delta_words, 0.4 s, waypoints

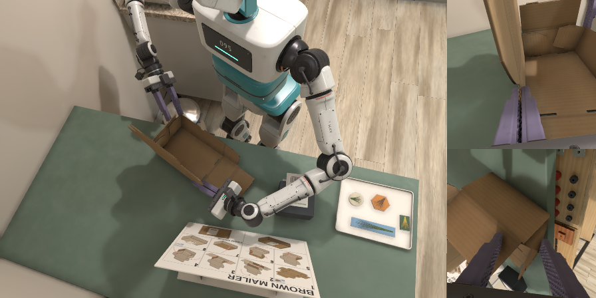R -304 936 558, 31 60 -74, 48 58 66, 60. L -209 970 285, -77 35 53, 57 0 82, 3. Base. Camera 1023, -10 91 39, 99 11 0

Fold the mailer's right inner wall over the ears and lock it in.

R left 10 near 25 tipnear 3 ccw 7 tipleft 9 L left 1 down 1 away 1 ccw 1 close 2 B500500500
